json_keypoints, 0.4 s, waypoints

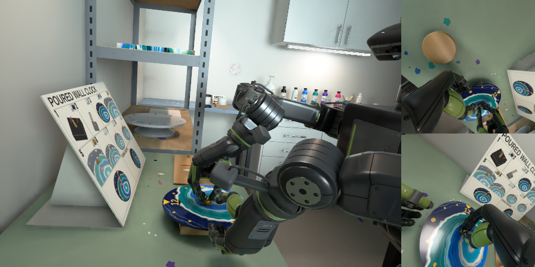R 500 49 904, -1 0 -100, 99 -15 -1, 8, tips 15 35 124, 24 58 126, 6 58 125, -10 40 66, -21 39 59. L 495 169 926, 24 -94 -25, -10 -28 95, 35, tips 15 -23 124, 21 -72 125, 4 -74 126, -12 -76 122, -27 -80 110. Base. Camera 589 604 1181, -11 -97 -24, -99 9 9
{"right": {"points": [501.4, 48.6, 1023.5, 486.2, 50.6, 903.7, 514.1, 46.4, 903.4], "thumb": [14.7, 34.9, 124.1], "index": [23.7, 58.5, 125.6], "middle": [6.3, 58.0, 124.9], "ring": [-9.9, 39.8, 66.2], "little": [-21.4, 39.2, 59.4]}, "left": {"points": [466.0, 281.4, 955.9, 492.6, 161.2, 952.2, 498.1, 176.7, 899.5], "thumb": [15.1, -22.9, 124.0], "index": [20.8, -72.4, 125.1], "middle": [4.1, -73.8, 125.5], "ring": [-12.1, -75.9, 121.7], "little": [-27.3, -79.9, 109.6]}, "base": [0.0, 0.0, 0.000]}

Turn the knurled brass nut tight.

{"right": {"points": [500.2, 50.0, 1030.6, 489.5, 59.8, 910.5, 511.6, 39.0, 910.7], "thumb": [17.7, 33.5, 124.9], "index": [23.7, 58.3, 124.6], "middle": [6.3, 59.0, 124.9], "ring": [-9.9, 39.9, 66.3], "little": [-20.9, 39.2, 58.9]}, "left": {"points": [466.2, 281.5, 956.0, 492.8, 161.3, 952.1, 498.3, 176.8, 899.6], "thumb": [14.9, -22.8, 124.1], "index": [20.9, -72.3, 125.1], "middle": [4.1, -73.7, 125.9], "little": [-27.3, -80.0, 109.5]}}
